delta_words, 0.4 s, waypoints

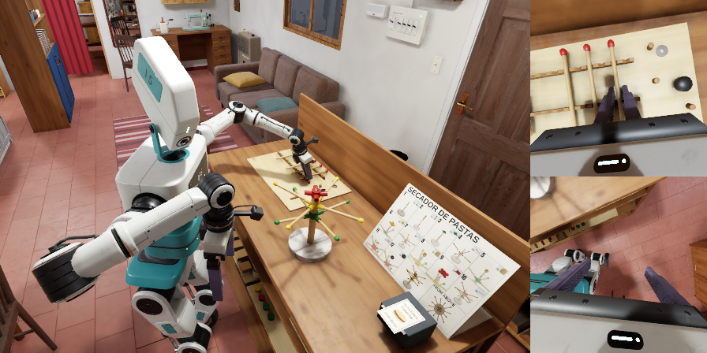R -98 659 540, 0 100 0, -10 0 -99, 128. L 231 923 1373, 31 94 15, 42 0 -91, 19. Base. Camera 949, 0 56 83, 100 -1 0

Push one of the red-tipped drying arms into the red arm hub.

R right 0 L right 0 tipaway 0 close 19 B500500500
